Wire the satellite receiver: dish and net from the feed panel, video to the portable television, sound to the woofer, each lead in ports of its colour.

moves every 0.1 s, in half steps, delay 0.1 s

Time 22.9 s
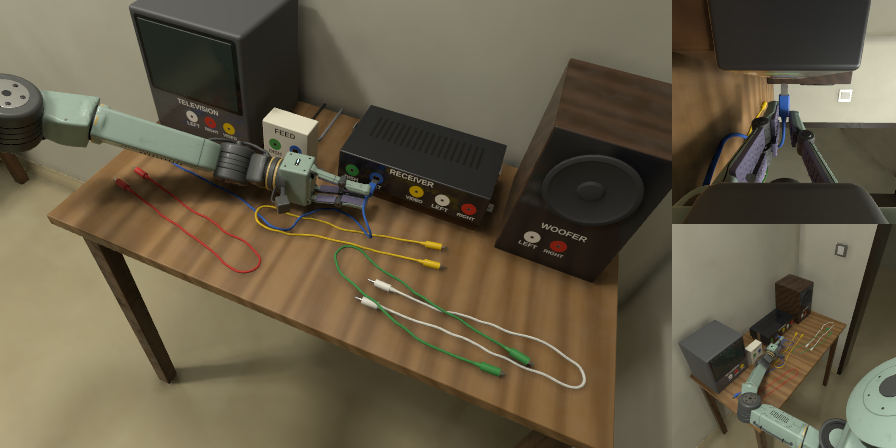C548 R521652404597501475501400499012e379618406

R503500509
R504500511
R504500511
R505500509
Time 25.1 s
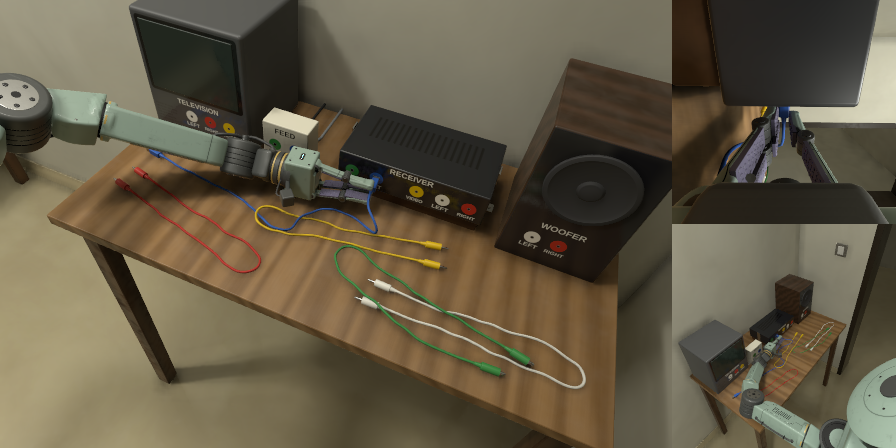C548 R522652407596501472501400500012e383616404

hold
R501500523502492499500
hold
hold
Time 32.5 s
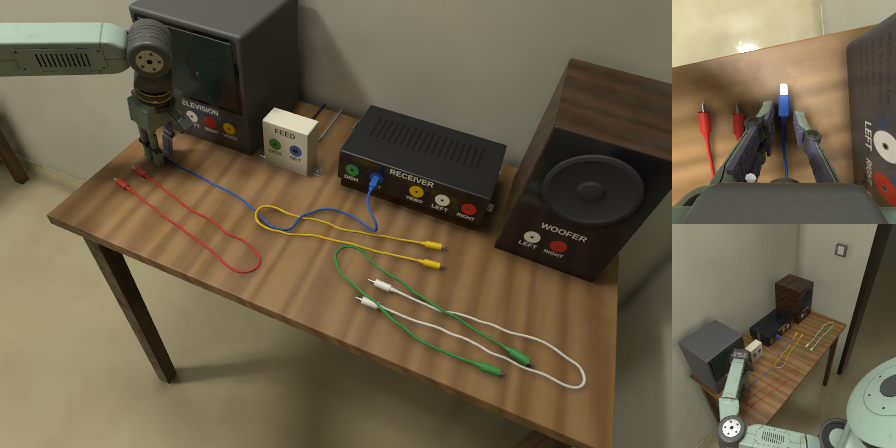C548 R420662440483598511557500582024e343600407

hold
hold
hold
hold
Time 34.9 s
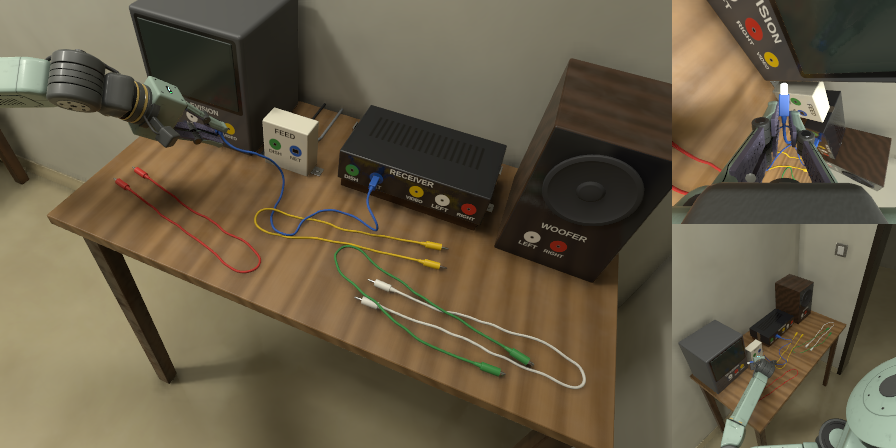C548 R454636425566559546556420523012e326614405

R552518491521522444500
R551524487516538453500
R546528487507548464500e480566473
R542530486501550472500e490502495
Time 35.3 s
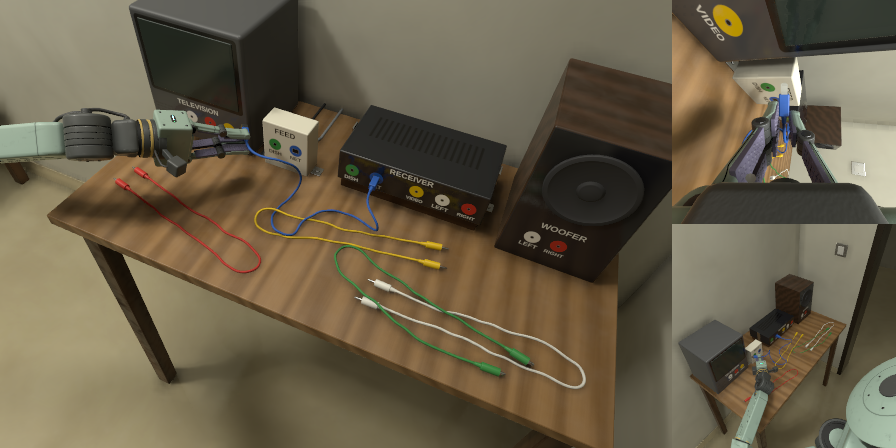C548 R465640423590525536525403504012e321641399

R539530489501550477500
R537530492499548479500
R534528499496544480500
R533526504495538485500
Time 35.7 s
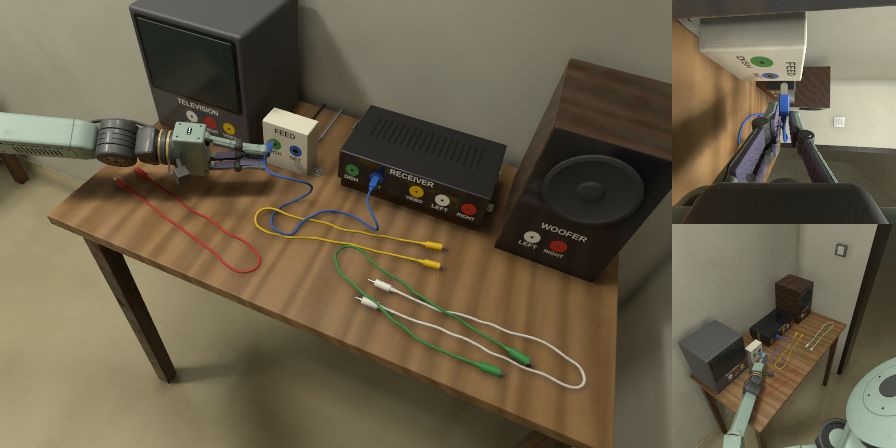C548 R473646420600508501508400498012e323628403

R532526506497530491500
R529526505498522494500
R521520506499512496500
R512512504500504500500
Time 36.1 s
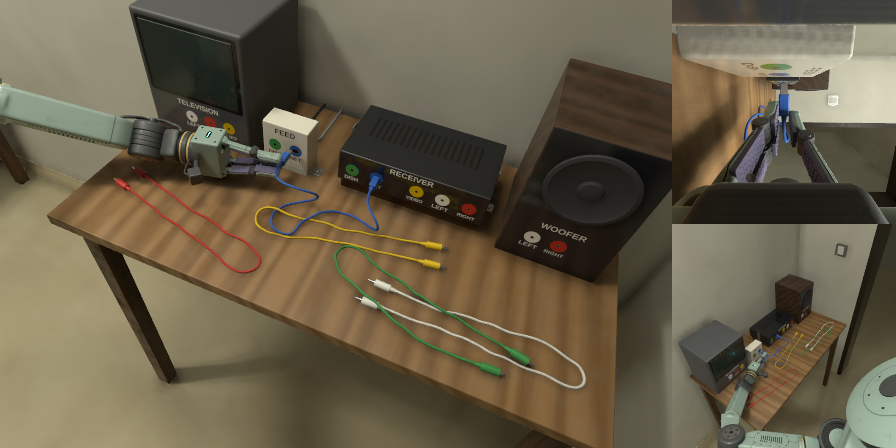C548 R480651421598501481501400500012e340612408

R507506502
R503502501500500500500
hold
R500500500
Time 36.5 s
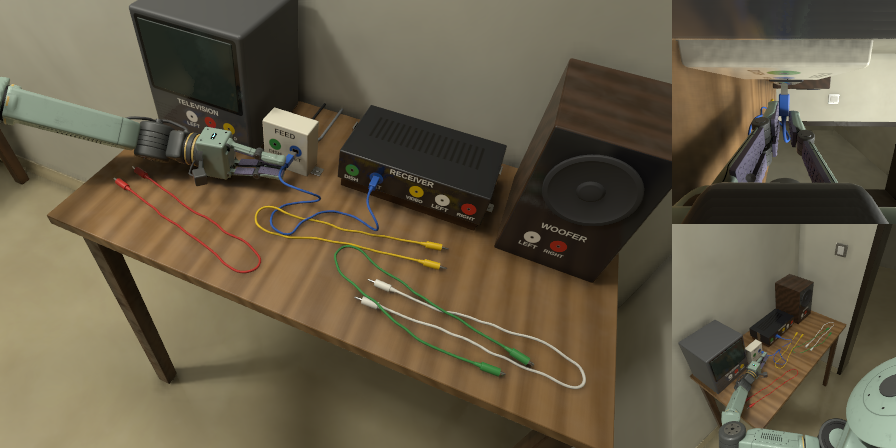C548 R481652422598501480501400500012e343612408

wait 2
R501500502
R504500505
R505500509
R506500511
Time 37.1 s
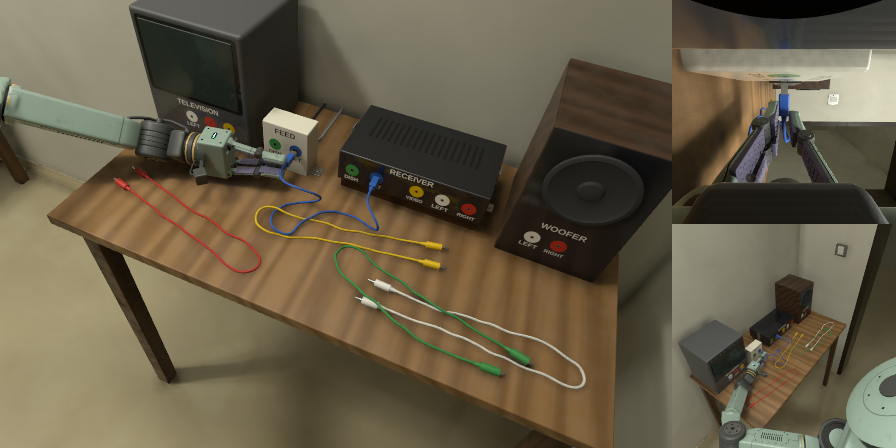C548 R481652422598501480501400500012e344612408

R504500511
R503500509
R503500508
hold
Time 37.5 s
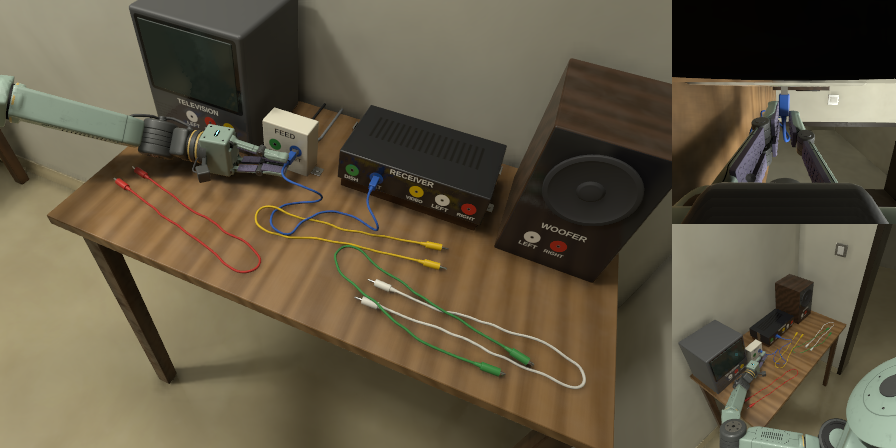C548 R482652424598501480501400500012e345612409

hold
hold
R503500509
R504500518
R505500521500498500500
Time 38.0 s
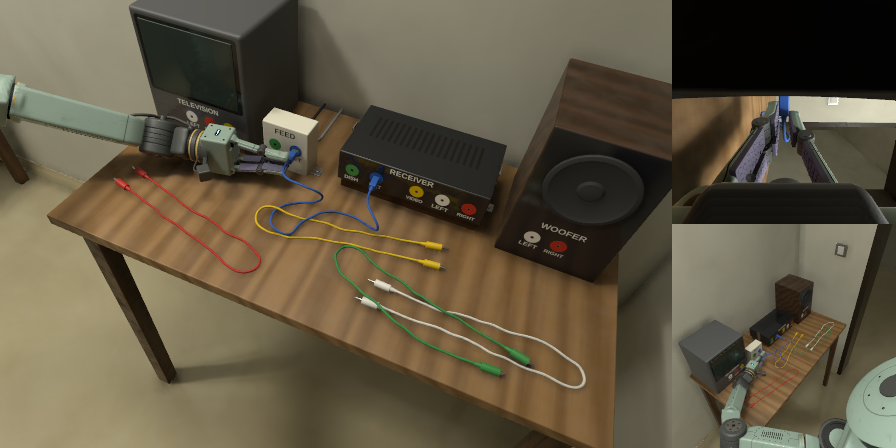C548 R482652425598501480501400500012e346612409

R506500523
R505500521502494499500
hold
hold
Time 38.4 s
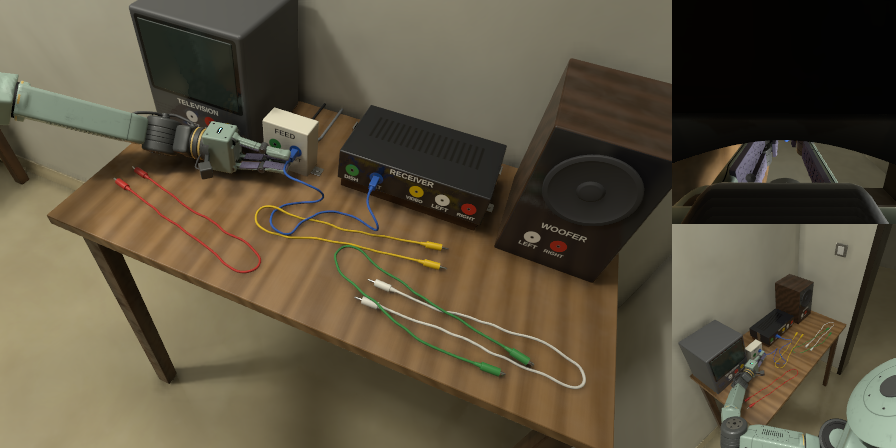C548 R483652426598501479501400500012e348612409

R500500506
R499500498
R499500496
hold
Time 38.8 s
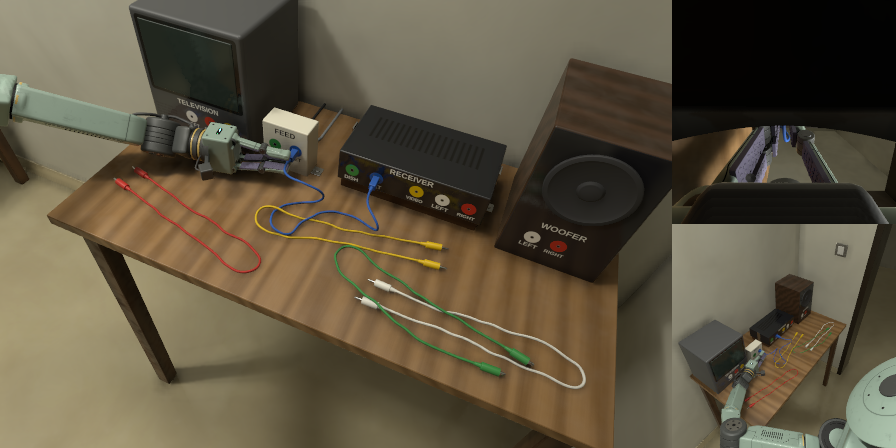C548 R483652426598501481501400499012e347612409

hold
R497500499500500500512
R500500500
hold
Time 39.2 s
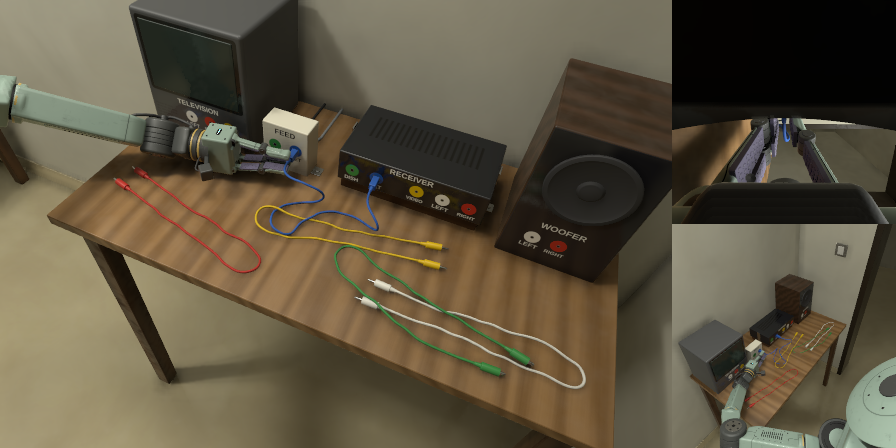C548 R483652426598501481501400500017e346613409

hold
R500500500
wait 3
R494500500
R483500499
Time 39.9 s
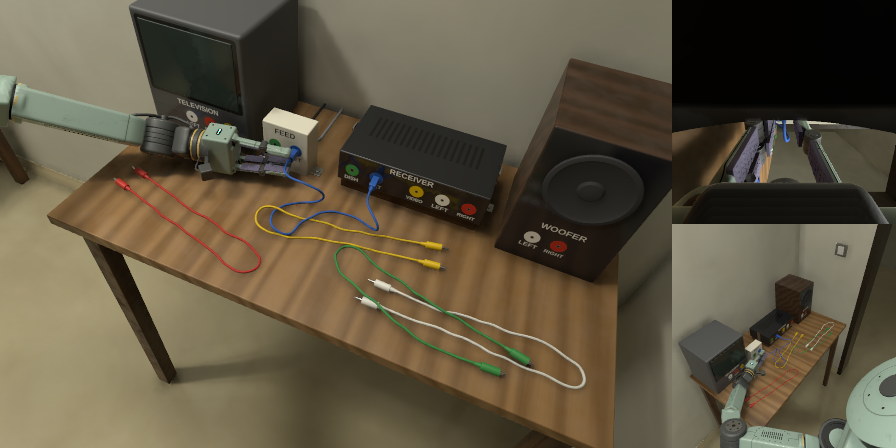C548 R483652426598501481501400499024e346613409

R468498498501498502500
R460496499501492504500
R458486500503480508500
R460480499503470509500
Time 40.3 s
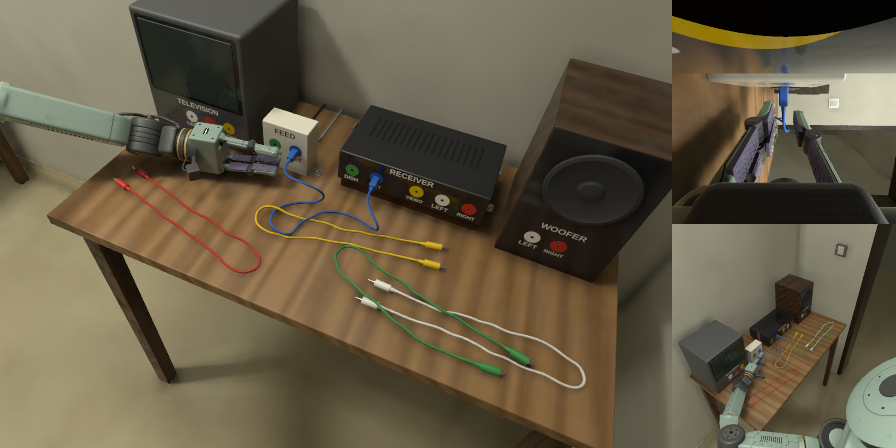C548 R476652425599503486503400499024e340611408

R467478496504468511500
R477480495502470512500
R484482495502474512500
R482482496502474512500
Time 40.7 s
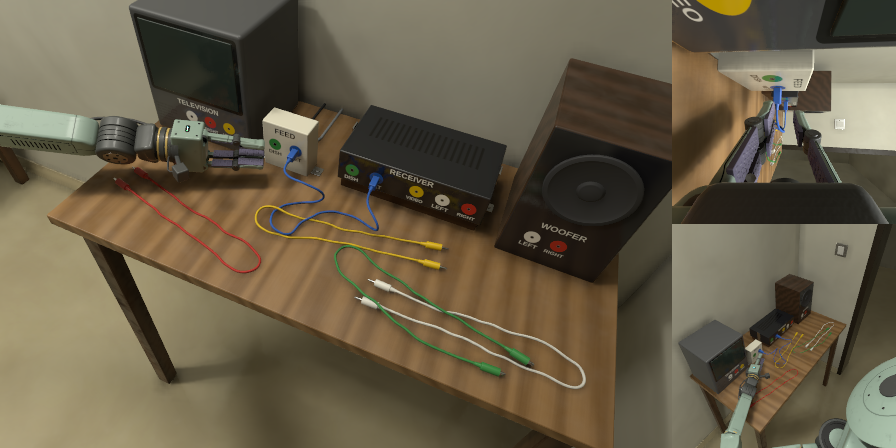C548 R470647425599511508512401498024e323622403

R478480497501466516500e499654454
R470472499499452522500e527630461
R463464504496446525500
R459466503492452532500
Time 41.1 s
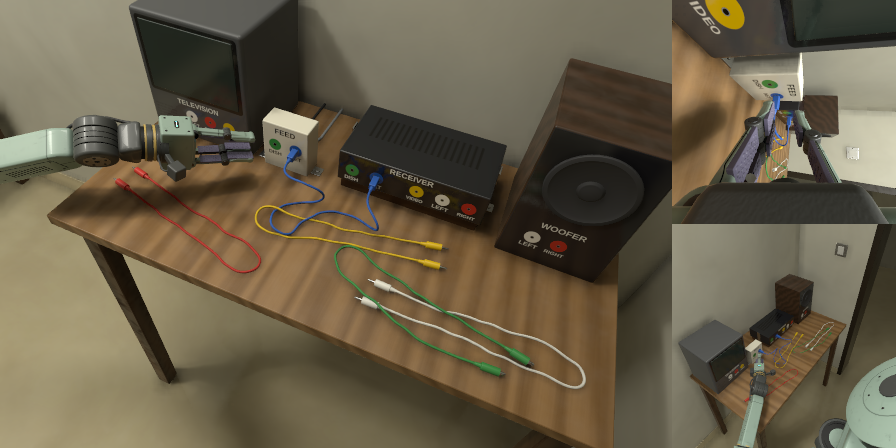C548 R465642424591524534524403503024e322652395

R457474504487464542500
R456482502479480551500
R458490501472492556500
R456490502467496560500
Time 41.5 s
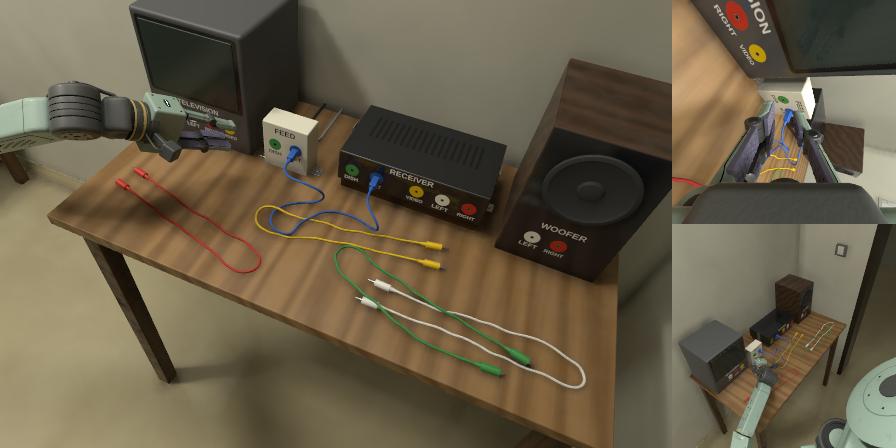C548 R455637425569554548551416521024e328641402

R456492500465498558500e544390525
R456490500462498557500
R456490500460496556500
R456488500459494554500
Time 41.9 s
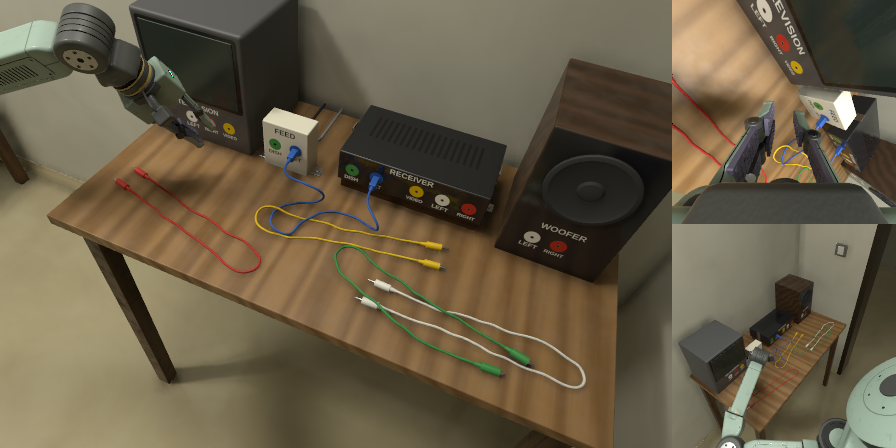C548 R445635425540587531578451539024e336617407

R458488495460498551500e559414501
R470492487465508546500e551410493
R489494472476524536500e545416489
R510500454486544522500e537438490
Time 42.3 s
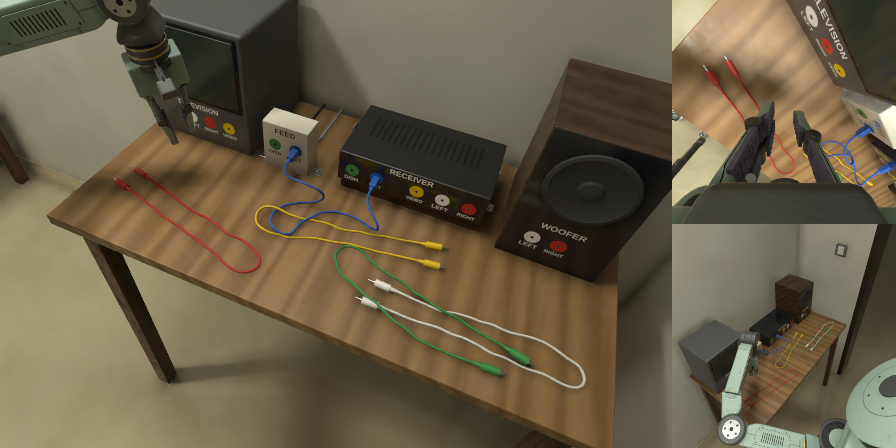C548 R437633423507600505589492544024e347601408

R526508439495562510500e532472495
R536512431499572503500e531490498
R541512427500576500500e532484495
R542512425500578500500e537490496
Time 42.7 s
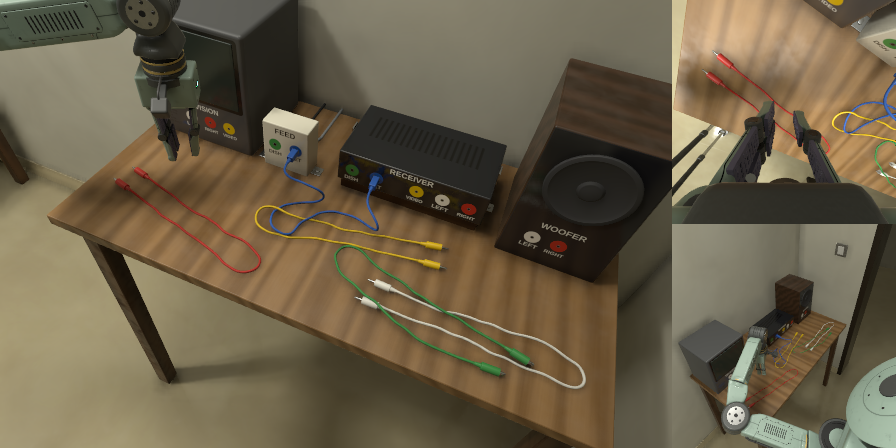C548 R443635410500600500600500500024e354592406

R542512425500578500500
R543514426500578500500
R543514426500578500500
R542514425500580500500
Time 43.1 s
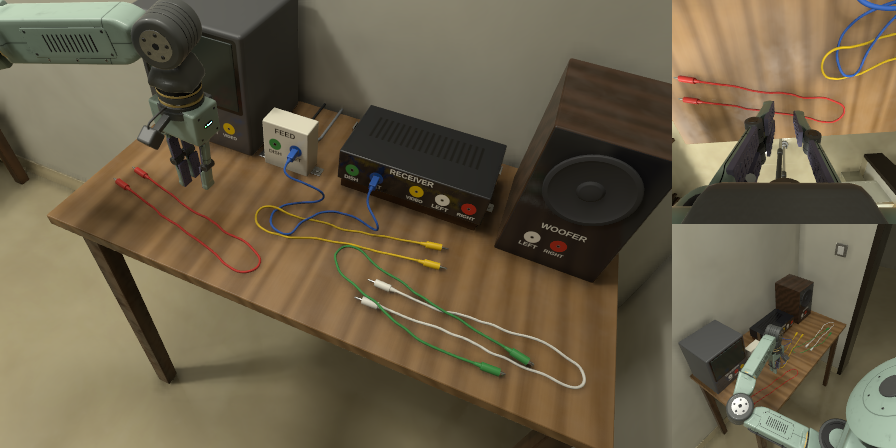C548 R452638394500600500584500446024e362592406

R540512425498578501500
R540512425498576501500
R541514427499576498500
R542514425499580498500
